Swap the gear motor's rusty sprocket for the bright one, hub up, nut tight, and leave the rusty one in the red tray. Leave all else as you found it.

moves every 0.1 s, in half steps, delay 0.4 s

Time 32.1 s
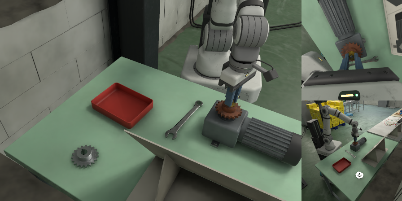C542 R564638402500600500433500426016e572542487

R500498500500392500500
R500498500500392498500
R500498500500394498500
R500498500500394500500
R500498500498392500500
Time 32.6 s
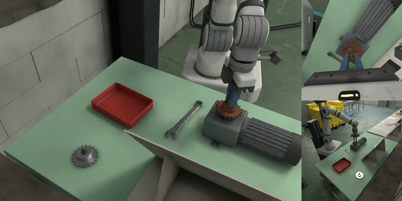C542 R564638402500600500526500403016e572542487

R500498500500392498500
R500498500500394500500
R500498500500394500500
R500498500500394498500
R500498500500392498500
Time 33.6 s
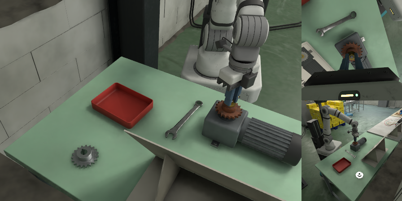C542 R564637402500600500576500565016e572542487

R500498500498394500500
R500498500498394500500
R500498500500394498500
R500498500500394498500
R500498500500400500500
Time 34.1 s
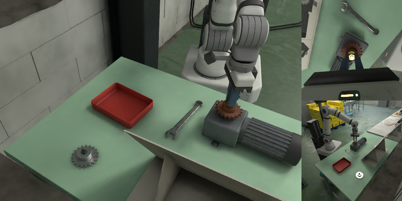C542 R564637402500600500485500599016e572542487

R500498500500436500500
hold
hold
hold
hold
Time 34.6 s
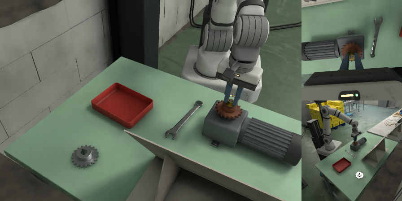C542 R564637402500600500411500546016e572542487

hold
hold
hold
R500498500500500500510
R500498500500500500509
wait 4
R500498502500524500500
R500498502500566500500
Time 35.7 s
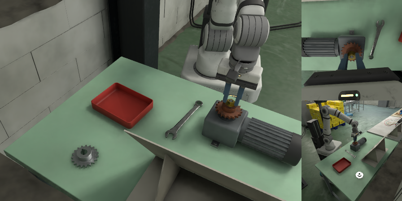C542 R564637402500600500410500543025e572542487

R500498500500596500500
R500498500500606500500
R500500500500606500500
R500500500500606502500
R500500500500608502500
R500500500500608500500
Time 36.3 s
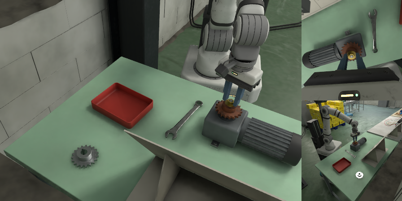C542 R564637402500600500435500576025e572542487

R500498500500606500500
R500498500500606500500
R500500500500606500500
R500500500502606500500
R500500500502608500500
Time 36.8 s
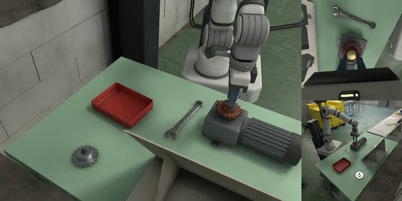C542 R564637402500600500530500595025e572542487

R500500500500608500500
R500500502500606500500
R500500500500606500500
R500500500500606500500
R500500500500606500500
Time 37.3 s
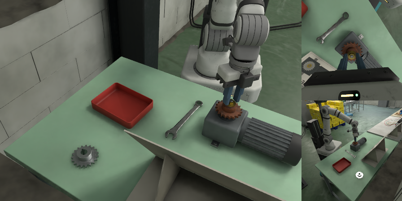C542 R564637402500600500597500525025e572542487

R500498500500608500500
R500500500500608500500
R500500500502606500500
R500500500502606500500
R500500500500606502500
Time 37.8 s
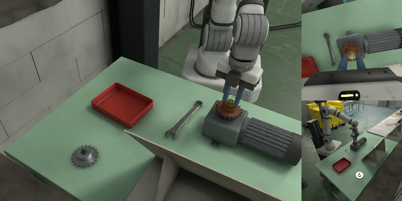C542 R564637402500600500573500432025e572542487

R500500502500606502500
R500500500500608500500
R500500500500608500500
R500500500500582500500
R500500500500540500500
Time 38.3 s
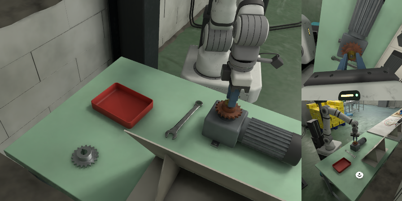C542 R564637402500600500472500404025e572542487

hold
R500500500
hold
hold
R500500500500500500487
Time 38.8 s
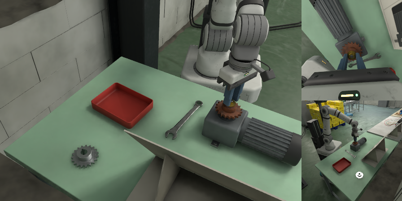C542 R564637402500600500418500443025e572542487

hold
hold
hold
R500500500500492500500
R500500500500454500494
R500500500500414500500
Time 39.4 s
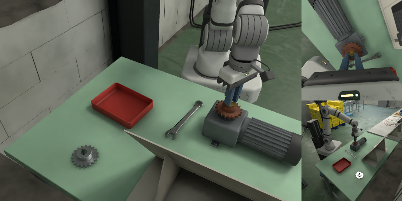C542 R564637402500600500417500443017e572542487

R500500500500398500500
R500500500500394500500
R500500500500392500500
R500500500500394498500
R500500500500394498500
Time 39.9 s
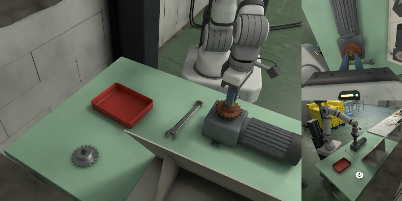C542 R564637402500600500449500414016e572542487

R500500500500394498500
R500500500500392500500
R500500500498392500500
R500500500500394498500
R500500500500394500500
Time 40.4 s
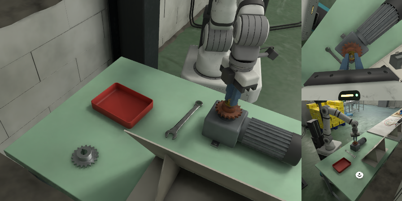C542 R564637402500600500554500416016e572542487

R500500500500392500500
R500500500500392500500
R500500500500394500500
R500500500500394498500
R500500500500394498500
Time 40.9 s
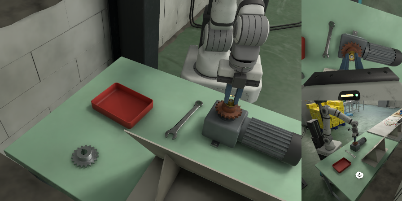C542 R564637402500600500600500490016e572542487

R500500500500394500500
R500500500500392500500
R500500500500392500500
R500500500500394500500
R500500500500394498500
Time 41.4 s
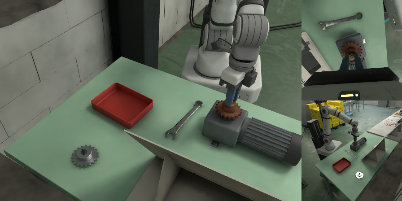C542 R564637402500600500562500579016e572542487

R500500500500392498500
R500500500500392500500
R500500500498394500500
R500500500498402498500
R500500500500438500500
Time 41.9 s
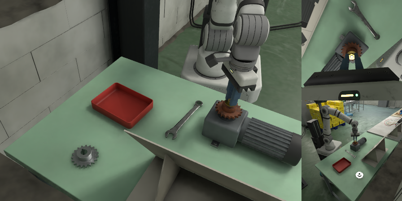C542 R564637402500600500457500590016e572542487

R500500500500476500500
hold
hold
hold
hold
